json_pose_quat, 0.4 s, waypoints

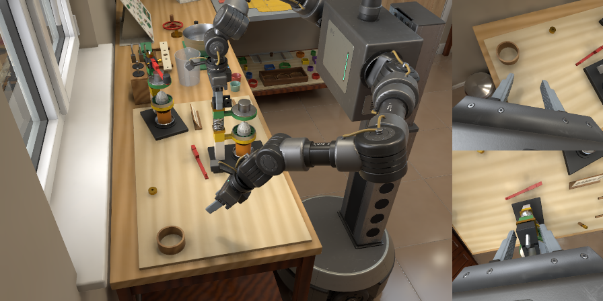R 537 17 273, 0 -1 -100, 2 -100 1, 49. L 602 368 166, 49 -33 -81, -56 -83 0, 55. Base. Camera 700 1213 1046, -12 -76 -63, -99 17 -2
{"right": {"position": [0.537, 0.017, 0.273], "rotation": [0.004, 1.000, 0.010, 0.001], "gripper": 0.049}, "left": {"position": [0.602, 0.368, 0.166], "rotation": [0.090, 0.909, -0.277, 0.299], "gripper": 0.055}, "base": [0.000, 0.000, 0.000]}

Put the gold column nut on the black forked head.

{"right": {"position": [0.539, -0.005, 0.318], "rotation": [0.004, 1.000, 0.010, 0.007]}, "left": {"position": [0.675, 0.269, 0.137], "rotation": [0.082, 0.910, -0.237, 0.330]}}
